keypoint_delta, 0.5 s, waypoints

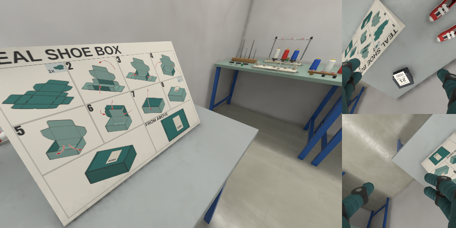R 255 -127 232, 0 98 21, -100 0 1, 79, tips 0 -49 146, 12 47 147, -12 47 146. L -279 -104 234, 0 98 19, -100 -2 9, 121, tips 0 70 146, 12 -68 147, -12 -68 147. Base. Head 0 32. Camera 1061, 0 52 85, 100 0 0

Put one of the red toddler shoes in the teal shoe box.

R499499500496501499505501499t500500500i500500500m500500500 L407569510543501511468502461t500486500i500519500m500514500 B500500500
